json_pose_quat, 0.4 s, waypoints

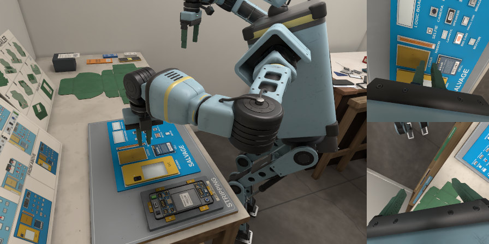R 425 77 271, 0 0 -100, 0 100 0, 110. L 375 525 63, 4 -5 -100, -71 -71 1, 16. Base. Camera 50 990 518, 32 -77 -56, -91 -42 5
{"right": {"position": [0.425, 0.077, 0.271], "rotation": [0.000, 0.000, 1.000, 0.000], "gripper": 0.110}, "left": {"position": [0.375, 0.525, 0.063], "rotation": [0.014, 0.924, -0.381, 0.026], "gripper": 0.016}, "base": [0.000, 0.000, 0.000]}

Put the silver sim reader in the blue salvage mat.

{"left": {"position": [0.265, 0.620, 0.062], "rotation": [0.014, 0.924, -0.381, 0.015]}}
